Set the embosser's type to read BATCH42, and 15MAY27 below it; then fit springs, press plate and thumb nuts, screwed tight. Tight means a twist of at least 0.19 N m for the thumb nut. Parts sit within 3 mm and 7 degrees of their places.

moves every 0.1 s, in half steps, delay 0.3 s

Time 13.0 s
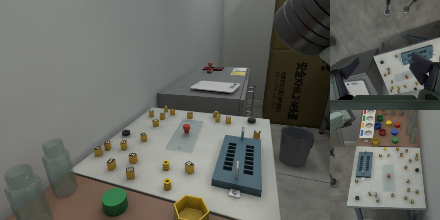C521 R603514392500600500435500424120e555496329

hold
B504498500
B513491500
B526483500
B537476500
B545472500
B547471501
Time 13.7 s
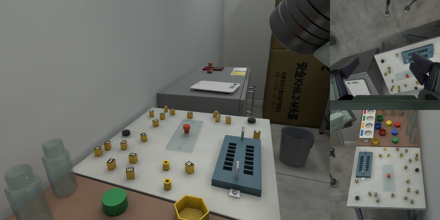C521 R602513396500600501435500424120e554496332

B546471501
B541474500
B532479500
B519488500
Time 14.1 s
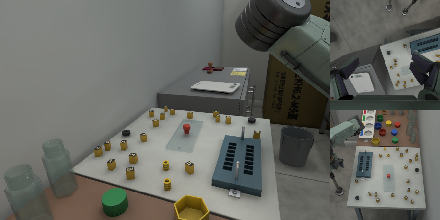C521 R595514418500600500435500424120e548496352

B507496500
hold
hold
hold
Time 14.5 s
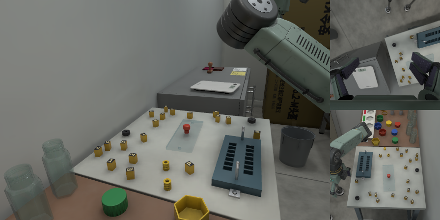C521 R591514433500600500435500424120e543496369

hold
hold
R498500501500498500460
R489500500500492500460
R475500497500480500460
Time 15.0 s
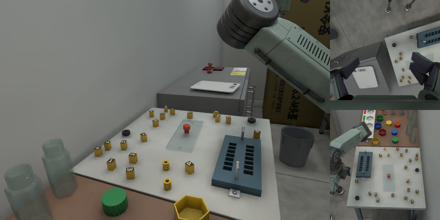C521 R591514432500600500435500424120e543496369

R440500496500454500460
R405500494500426500460
R379500492500404500460e491498439
R366502493500394500460e492502447
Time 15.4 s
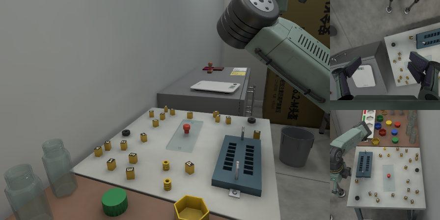C521 R588514432500600500441500419109e543496367

R360510493500390500460e492504454
R362522492501390502460e495504459
R359544491499388503467
R357564492499386503500e483524474
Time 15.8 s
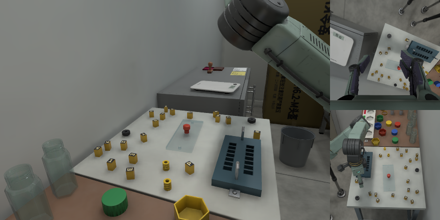C521 R563514431501600500505500400073e540496354

R360580493501388502500e472542483
R360592493501390502500
R360600493501390502500
R360606493499390503500
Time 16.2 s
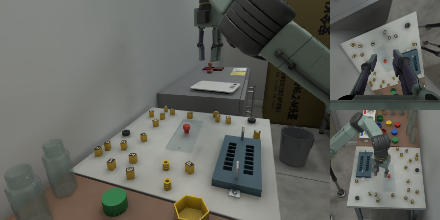C521 R532523429501600500579499438037e538498347

R376602495501400502500
R393596497501414504500
R426588497500440504500
R462574502501470502500
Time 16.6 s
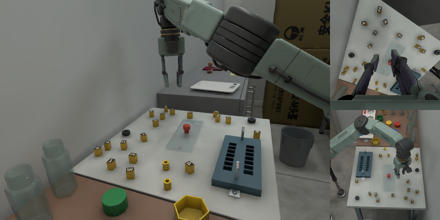C521 R501544428501600499598499518031e533507347

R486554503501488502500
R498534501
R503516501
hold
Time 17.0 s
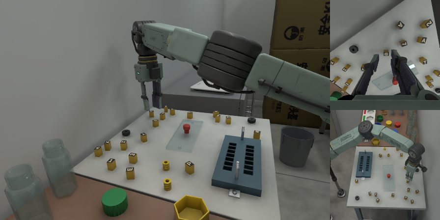C521 R485563427501600500580499561031e529516350

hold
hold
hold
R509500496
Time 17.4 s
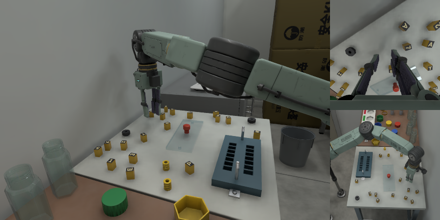C521 R484567427500600500579500562031e528517349

R522500489
R542500477
R555500470
R546502475e506498455
R529506486e500510472
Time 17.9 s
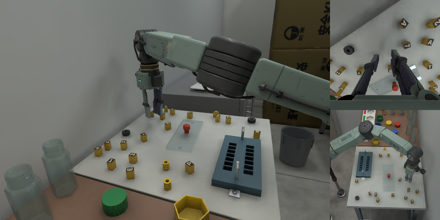C521 R487568426500600500579500561031e528517346

R512510493e495518487
R504508499e493520494
hold
hold
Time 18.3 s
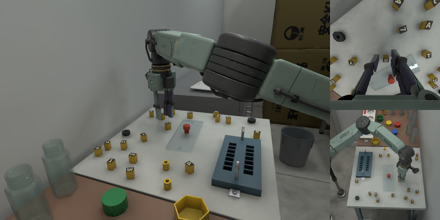C521 R496568421499600500579500561031e529516337

R500500500500498500500
hold
R500500500500500500500
hold
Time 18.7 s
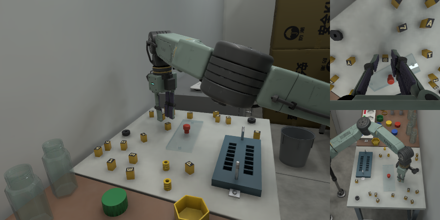C521 R497569421500600500579500561031e528518337

hold
R502506499
R503512497
R503518497
R502522499
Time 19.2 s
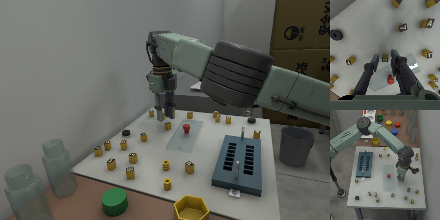C521 R497569421500600500579500562031e528518336

R501520502
R500516500500500500483
R500508500
hold
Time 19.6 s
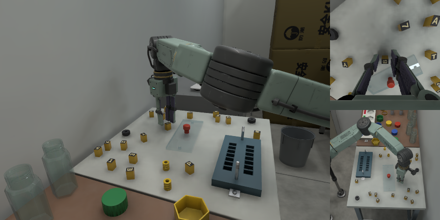C521 R497573420500600500579500562031e528520335

hold
R500500500
hold
R502498499500500500495
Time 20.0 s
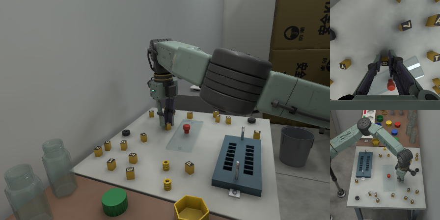C521 R497575420500600500579500562018e528521335

R505486491500504500500
R513470478500510500500
R531450447500524500500
R548438419500538500500
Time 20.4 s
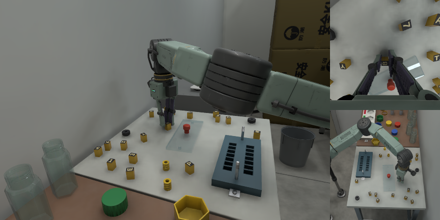C521 R497575420500600500579500562018e528521335

R561436399499548498500
R570442384499556496500
R572462382499558496500
R572480377499560498500
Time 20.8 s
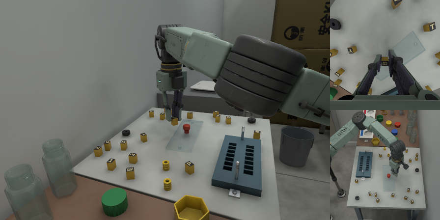C521 R505563406499600501590501543018e532516324

R572494377497558499500
R570504382497556497500e582518397
R566516390497554497500e599502403
R558526406499546498500e599504418
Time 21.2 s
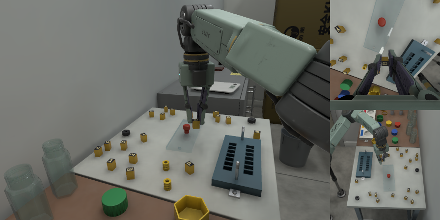C521 R520556380499600501600501501018e543518298

R540534437499530498500e575504445
R521536466499516498500e540510471
R507530486499508498500e515510488
R501520497
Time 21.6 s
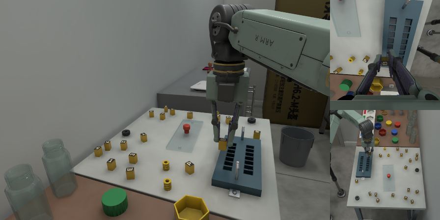C521 R532559360499600501595501467018e563521277

R500508500
R500504500
hold
hold
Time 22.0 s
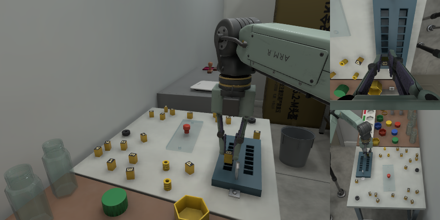C521 R535566355500600501592500460018e568523273

hold
R500510500
R499520503
R499524503497498499500
R500520500
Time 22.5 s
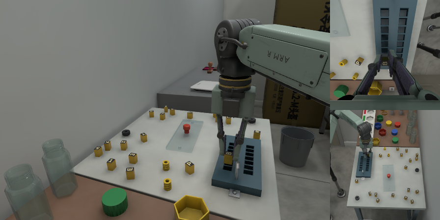C521 R535566355500600501592500460018e568523273

R500518500500500500500
R500514500
R500510500
R500506500500500500510
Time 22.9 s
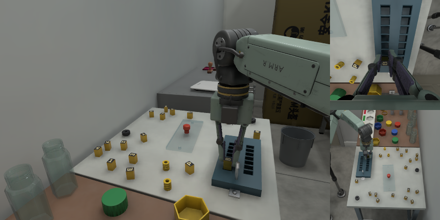C521 R535571356500600499592499461018e567525273

R500504500500500500508
hold
hold
R500498500
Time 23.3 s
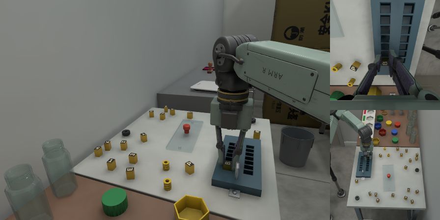C521 R535573356500600500592500461018e567526273

R500488500
R500478500
R500470500
R498466505500500500506
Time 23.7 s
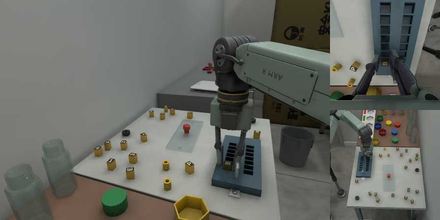C521 R535573356500600500592500461026e567526273

R491472525500504500500
R486484551500510500500
R476494580500514500500
R468500605500518500500
